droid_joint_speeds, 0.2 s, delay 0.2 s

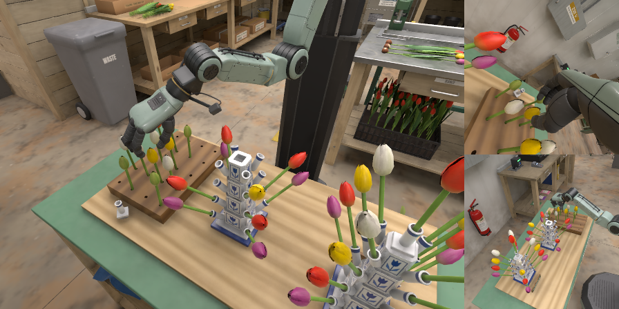R joints 24 16 94 -18 -65 -1, 640 -312 1003, 0 -34 -94, 88 -44 16, 39, tips 20 28 149, 30 86 150, 8 86 150, -13 49 80. Torso joints 785. Camera 1029 113 1431, -68 -32 -66, -41 91 -2

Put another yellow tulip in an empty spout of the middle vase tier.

[0.01, -0.01, -0.14, -0.01, 0.15, 0.04, 0.74, 0.001, 0.023, -0.005, 0.000, -0.003, 0.000, 0.000, 0.001, 0.000, 0.000, 0.000, -0.016, 0.000]
